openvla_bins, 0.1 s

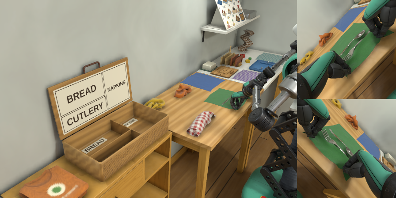R 677 -14 1952, -2 89 46, -92 -20 33, 0, tips 14 45 124, 18 52 126, 5 47 125, -13 47 122, -28 49 109. L 575 49 1830, 0 88 47, 62 37 -69, 0, tips 15 -41 126, 21 -47 125, 3 -48 126, -13 -47 122, -28 -49 109. Base. Camera 1712, 0 -89 -46

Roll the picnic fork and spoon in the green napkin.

128 127 127 128 128 128 0 128 128 128 128 128 128 128 128 128 128 128 128 128 128 128 128 127 127 128 128 128 0 128 128 128 128 128 128 128 128 128 128 128 128 128 128 128 128 128 128
